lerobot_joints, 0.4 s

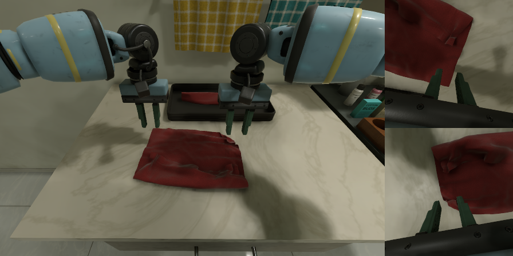R joints 141 24 -106 84 115 -89 56, 539 -119 887, -18 0 -98, 0 100 0, 32. L joints 138 20 -105 73 -67 92 -130, 575 120 879, -18 1 -98, 1 100 0, 27. Torso joints 300. Base. Head 0 45. Camera 228 0 1203, 71 0 -71, 0 -100 0
{"right_j1.pos": 141.1, "right_j2.pos": 23.6, "right_j3.pos": -106.0, "right_j4.pos": 83.8, "right_j5.pos": 115.4, "right_j6.pos": -89.1, "right_j7.pos": 56.5, "right_grip.pos": 29, "left_j1.pos": 137.7, "left_j2.pos": 20.0, "left_j3.pos": -104.6, "left_j4.pos": 73.1, "left_j5.pos": -66.7, "left_j6.pos": 91.6, "left_j7.pos": -129.9, "left_grip.pos": 24, "t1.pos": 299.7, "forward.pos": 0.0, "left.pos": 0.0, "turn_left.pos": 0.0, "pan.pos": 0.1, "tilt.pos": 44.9}

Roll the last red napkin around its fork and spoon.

{"right_j1.pos": 140.9, "right_j2.pos": 23.9, "right_j3.pos": -106.3, "right_j4.pos": 84.8, "right_j5.pos": 114.0, "right_j6.pos": -87.7, "right_j7.pos": 57.1, "right_grip.pos": 32, "left_j1.pos": 137.4, "left_j2.pos": 19.8, "left_j3.pos": -104.8, "left_j4.pos": 73.0, "left_j5.pos": -68.0, "left_j6.pos": 90.3, "left_j7.pos": -129.9, "left_grip.pos": 24, "t1.pos": 299.7, "forward.pos": 0.1, "left.pos": -0.1, "turn_left.pos": 0.0, "pan.pos": 0.1, "tilt.pos": 44.9}
